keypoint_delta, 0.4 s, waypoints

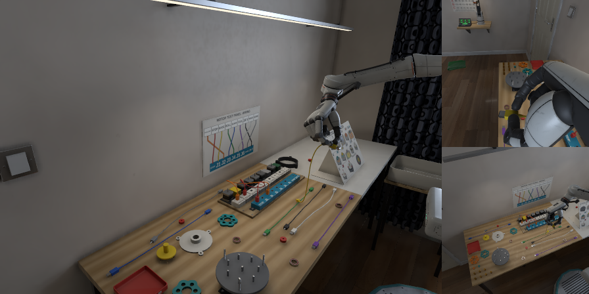R 423 347 950, 22 84 -50, -90 -2 -44, 1, tips 24 49 155, 28 79 157, 9 64 89, -15 61 79, -31 59 72. Base. Camera 717, 0 35 94, 100 -1 0

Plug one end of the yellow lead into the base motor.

R471523573521492503531493504t502515493i501486492m500500500r500500500l501500500
